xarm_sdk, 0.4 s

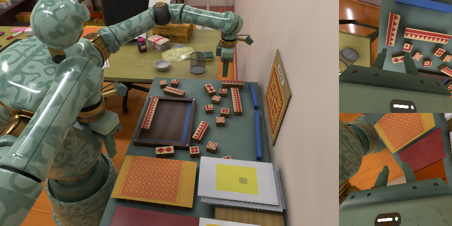R 338 -221 1041, 0 -1 -100, 94 -33 0, 39. L 632 370 899, -1 -1 -100, 0 -100 1, 47. Base. Camera 593 -574 1511, -17 72 -68, 98 17 -6
right.set_servo_cartesian([337.6, -220.5, 1041.0, 179.7, 0.4, 70.6])
right.set_gripper_position(302)
left.set_servo_cartesian([632.3, 369.6, 898.8, 179.4, 0.4, 0.2])
left.set_gripper_position(363)
base.move(0.0, 0.0, 0.0)

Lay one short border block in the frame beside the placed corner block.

right.set_servo_cartesian([337.4, -220.6, 1041.0, 179.8, 0.4, 70.6])
left.set_servo_cartesian([678.6, 383.7, 860.1, 180.2, -0.7, -0.1])
